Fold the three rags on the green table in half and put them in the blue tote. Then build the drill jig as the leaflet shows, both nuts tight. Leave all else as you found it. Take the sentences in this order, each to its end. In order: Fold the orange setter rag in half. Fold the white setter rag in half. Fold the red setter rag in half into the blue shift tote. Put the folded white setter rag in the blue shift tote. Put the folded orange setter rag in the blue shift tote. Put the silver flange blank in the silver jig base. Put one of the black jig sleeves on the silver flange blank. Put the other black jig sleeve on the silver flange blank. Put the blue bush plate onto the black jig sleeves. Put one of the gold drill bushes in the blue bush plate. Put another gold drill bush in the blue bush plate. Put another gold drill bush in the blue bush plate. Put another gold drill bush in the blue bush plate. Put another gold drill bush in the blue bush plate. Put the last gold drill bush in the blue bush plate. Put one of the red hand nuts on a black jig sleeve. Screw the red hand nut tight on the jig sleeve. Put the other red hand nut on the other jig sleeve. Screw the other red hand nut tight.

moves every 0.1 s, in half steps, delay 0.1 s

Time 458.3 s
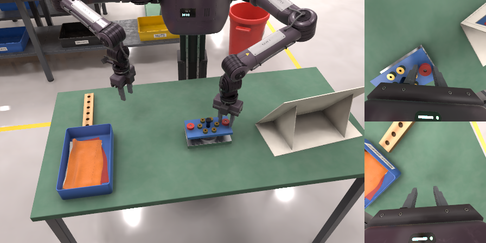C546 R437717500501600500547499589042e383627544 L542735474500600500588500452039e605637501

L502500502500500500461
hold
hold
hold
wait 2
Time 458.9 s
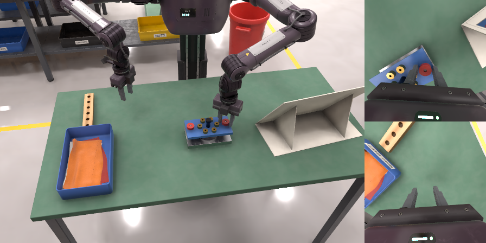C546 R437717500501600500547499589042e383627544 L542735474500600501589500454032e604637501

hold
hold
L502498502500530500500e491488494
L502498502500560500500
L502498502500570500500
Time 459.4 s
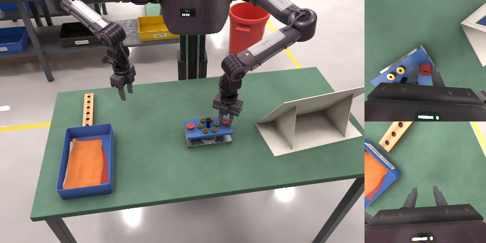C546 R437717500501600500547499589042e383627544 L542735474500600501584500446031e604636501

L502498502500570500500
L502498502500570500500e491484494
L502498502500570500500
L502498502500570502500
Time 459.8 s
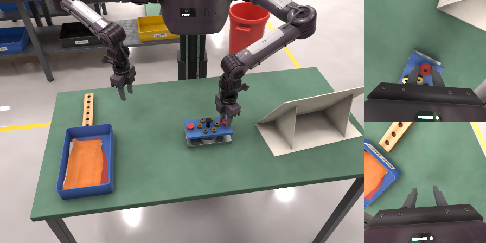C546 R437717500501600500546499589042e383627544 L542735474500600500544500410031e603633500

L502498502500570502500e491480494
L502498502500568500500
L502498500500570500500
L502498500500570500500
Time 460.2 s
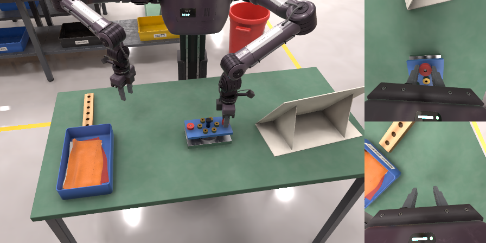C546 R437717500501600500547500589042e383627544 L542735475500600500492500400031e601629499

L502498500500570500500
L502498500500570500500
L502498500500564500500e487480495
L502498500500540500500
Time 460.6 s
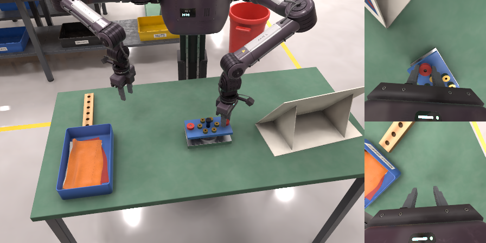C546 R437717500501600500547500589042e383627544 L542735475500600500442500418031e600626499

hold
hold
L502498500500498500510
L502498500500498500508
hold
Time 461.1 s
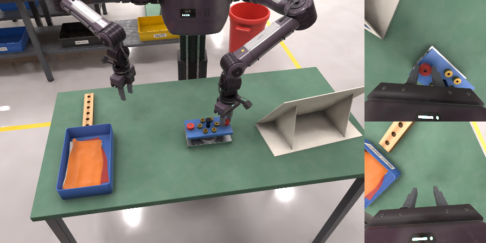C546 R437717500501600500547499589042e383627544 L542735475500600500429500430031e599624498

hold
hold
hold
L503498505500494500500
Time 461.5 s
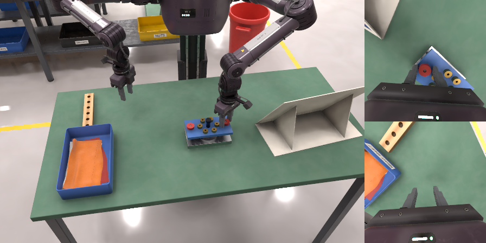C546 R437717500501600500547499589042e383627544 L542735474500600500429500430039e599624498

L503498505500466500500
L502500502500434500500
L502500500500420500500
L502500502500420500500e506518501
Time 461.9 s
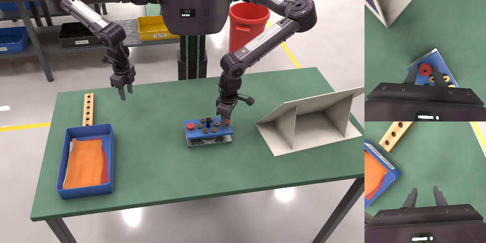C546 R437717500501600500547499589042e383627544 L542735474500600500457500410039e600626499

L502500502500420500500
L502500502500418500500
L504500503500418500500
L502498502500418500500e504518503
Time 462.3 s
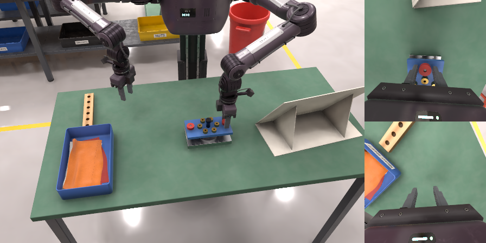C546 R437717500501600500547499589042e383627544 L542735474500600500517501402039e602631500

L502498502500418500500
L502500502500420500500
L502500502500420500500e504514503
L502498502500424500500
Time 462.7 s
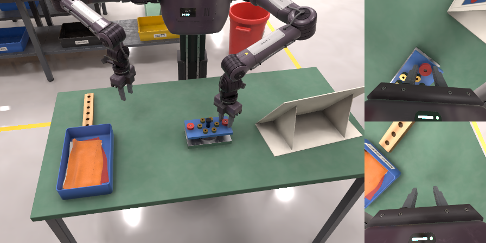C546 R437717500501600500546499589042e383627544 L542735474500600500572501430039e604635501

L502498502500454500500
L502500502500484500500
hold
L502498502500502500461
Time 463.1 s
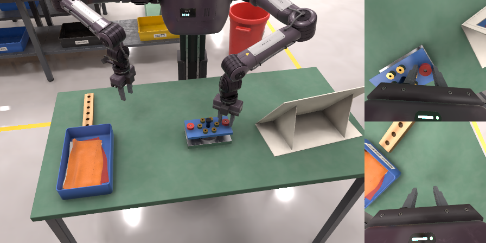C546 R437717500501600500547500589042e383627544 L542735474500600501589500454039e604637501

hold
hold
hold
hold
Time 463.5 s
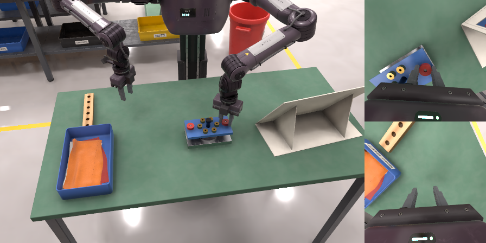C546 R437717500501600500547499589042e383627544 L542735474500600501588500453030e604637501

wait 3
L502500502500530500500
L502500502500558500500
L502500502500568500500
L502500502500570500500e493480494
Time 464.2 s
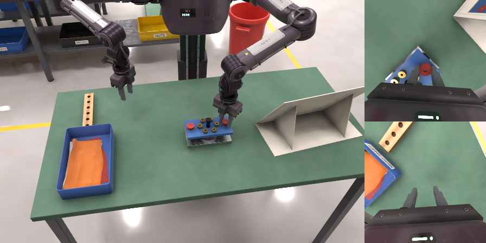C546 R437717500501600500547500589042e383627544 L542735474500600501572500430030e604636501

L502500502500570502500
L502500502500568502500
L502500502500568500500
L502500502500570500500
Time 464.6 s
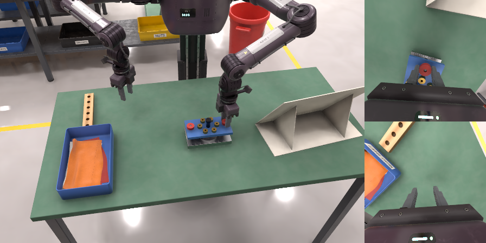C546 R437717500501600500547499589042e383627544 L542735475500600500526500403030e603632500

L502500502500570500500e487480493
L502500500500570500500
L502500500500568500500
L502500500500568500500
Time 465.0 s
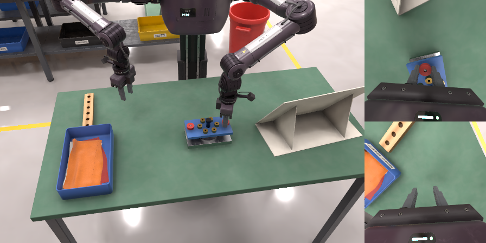C546 R437717500501600500547500589042e383627544 L542735475500600500473500404030e601628499

L502500500500570500500
L502500500500566500500e491484496
L502500500500540500500
hold
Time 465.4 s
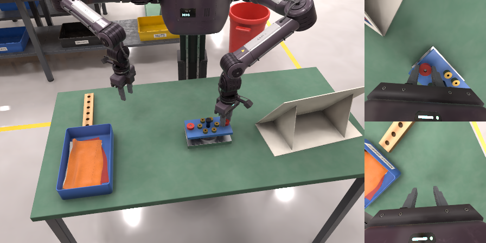C546 R437717500501600500547499589042e383627544 L542735475500600500431500428030e599625498

hold
L502498500500500500510
L502498500500500500509
L502498500500498500500
hold
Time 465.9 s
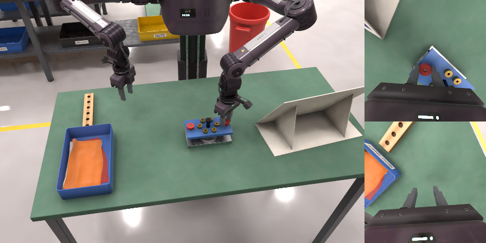C546 R437717500501600500547499589042e383627544 L542735475500600500429500430030e599625498

hold
hold
L503500505500494500500
L503500505500466500500
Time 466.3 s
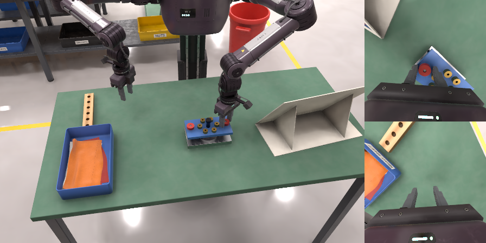C546 R437717500501600500547499589042e383627544 L542735474500600500430500429039e599625498

L502500502500434500500e504514501
L502500500500422500500
L502498502500420500500
L502498502500418500500
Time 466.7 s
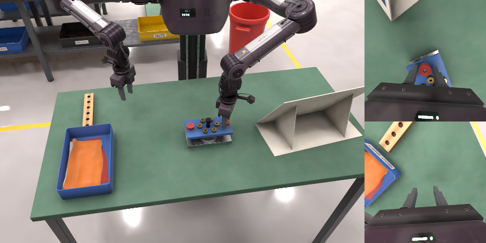C546 R437717500501600500547499589042e383627544 L542735474500600501471501404039e601627499

L502498502500418500500e502518500
L502500502500420500500
L502500502500420500500
L504500503500418500500
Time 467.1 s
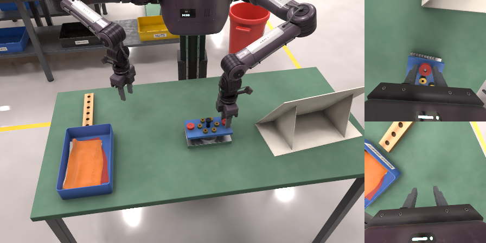C546 R437717500501600500547499589042e383627545 L542735475500600501532501405039e603632500

L504500503500418500500e502516502
L502498500500420500500
L500498502498426500500
L501500504500454498500
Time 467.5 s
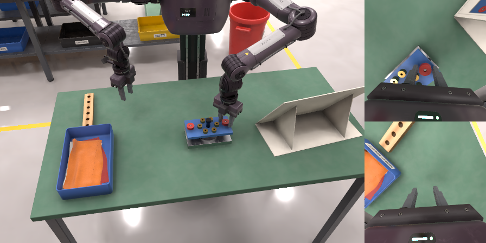C546 R437717500501600500547499589042e383627544 L542735474500600500581500442039e604635501

L502500502500484500500
L502498500
L502498502500500500461
L502498502
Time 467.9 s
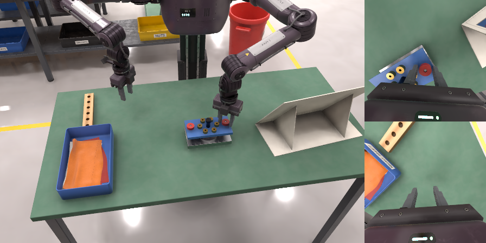C546 R437717500501600500547499589042e383627544 L542735474500600500589500454039e604637501

hold
hold
hold
hold
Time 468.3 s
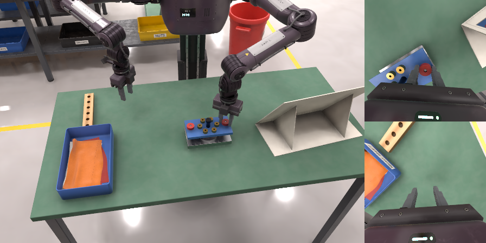C546 R437717500501600500547499589042e383627544 L542735474500600501589500454030e604637501

hold
hold
L502498502500530500500
L502500502500560502500
L502500502500570502500e493482494
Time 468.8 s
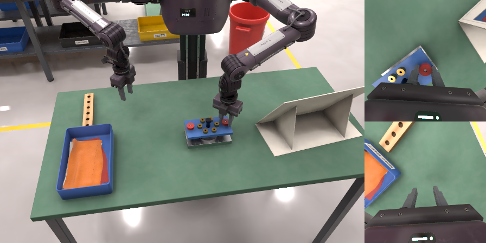C546 R437717500501600500547499589042e383627544 L542735474500600500580500440030e604637501

L502498502500570500500
L502500502500570500500
L502500502500570500500
L502498502500570500500
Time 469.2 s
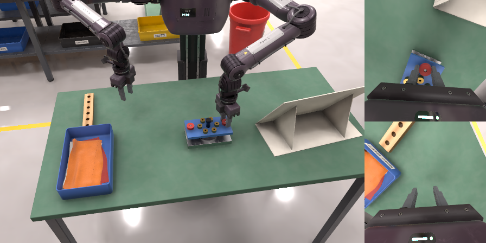C546 R437717500501600500547499589042e383627544 L542735474500600500538500408030e603633500

L502498502500570500500e489480494
L502498502502570500500
L502500502502570500500
L502498500500568502500
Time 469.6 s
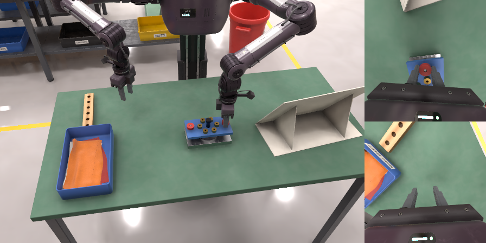C546 R437717500501600500547499589042e383627544 L542735475501600500485500401030e601629499

L502498500500568502500
L502498500500570500500e489482496
Re501496494 L502498500500566500500
L502498500500540500500
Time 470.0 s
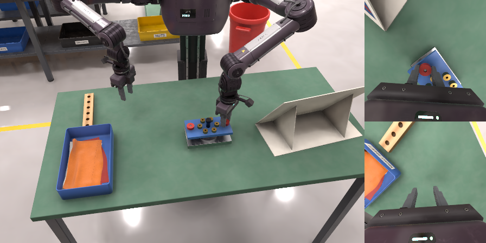C546 R437717500501600500547499589042e383628545 L542735475500600500437500422030e600626499

hold
L502498500500502500500
hold
hold
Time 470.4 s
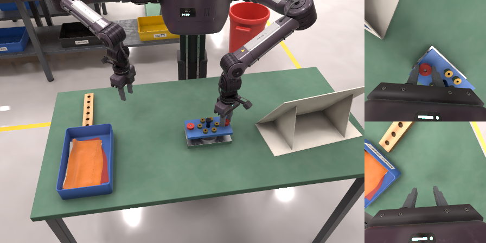C546 R437717500501600500546499589042e383627544 L542735475500600500428500430030e599624498

L502498500500498500510
L502498500500498500509
hold
hold
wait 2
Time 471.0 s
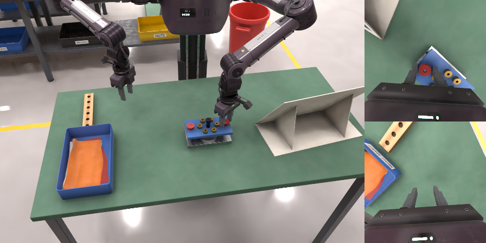C546 R437717500501600500547499589042e383627544 L542735474500600500429500430039e599624498

L501500504500494500500
L501500504500466500500
L504500503500434500500
L504500503500420500500
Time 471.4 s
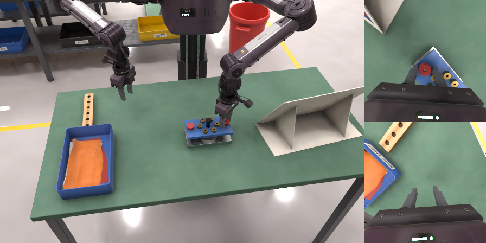C546 R437717500501600500547499589042e383627544 L542735475500600500442500418039e599625498

L502498502500418500500
L502498500500418500500e504516501
L502500502500418500500
L502498502500420500500
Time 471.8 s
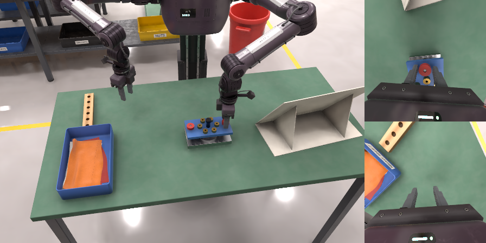C546 R437717500501600500547499589042e383627544 L542735474500600500502500400039e602630499

L502498502500420500500
L504500503500418500500e502518502
L504500503500418500500
L502498500500420500500
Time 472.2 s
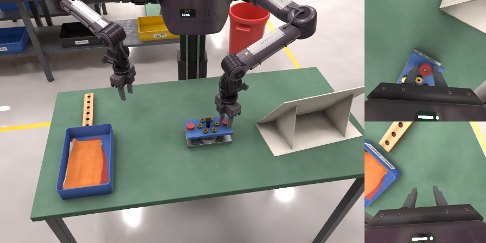C546 R437717500501600500547500589042e383627544 L542735475500600500560501420039e604634501

L502500502500426500500
L502500502500452500500
hold
L502498502
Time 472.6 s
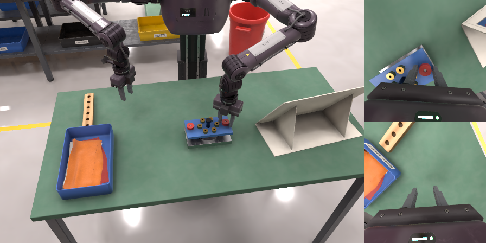C546 R437717500501600500547499589042e383627544 L542735474500600500589501454039e605638502

L501498504500502500461
hold
hold
hold
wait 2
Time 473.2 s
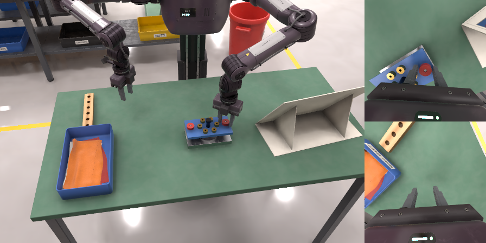C546 R437717500501600500547499589042e383627544 L542735475500600501588501453039e605638502

hold
hold
hold
hold
L502500502500528500500e493488494
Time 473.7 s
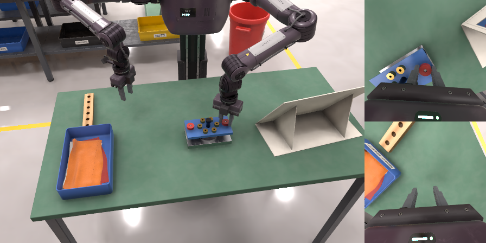C546 R437717500501600500547499589042e383627544 L542735475500600501588500453031e605638502

L502500502500558500500
L502500502500570500500
L502500502500570500500
L502500502500570500500
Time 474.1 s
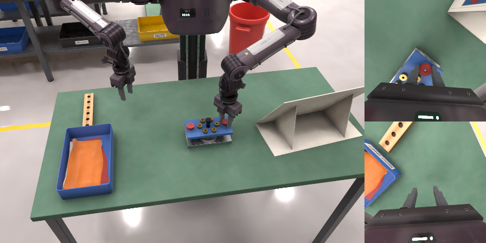C546 R437717500501600500547499589042e383627544 L542735475500600500561500421031e604635501

L502500502500570500500e489482494
L502500502500568500500
L502500502500568500500
L502500502500570500500
